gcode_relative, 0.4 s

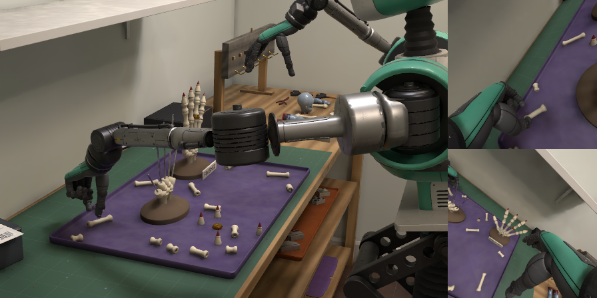R 461 -300 299, 0 0 -100, 100 0 0, 96, tips 15 -12 123, 21 106 124, 4 106 125, -13 107 122, -28 104 102. L 723 174 46, 0 0 -100, -88 47 0, 13, tips 16 -27 124, 15 -66 126, 6 -44 75, -10 -40 66, -21 -39 60. Base. Camera -6 1385 644, 31 -90 -31, -94 -34 3

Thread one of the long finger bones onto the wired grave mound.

T2 G91 G1 X-3.7 Y3.4 Z-13.4 A0.0 B0.0 C0.0 S13.2
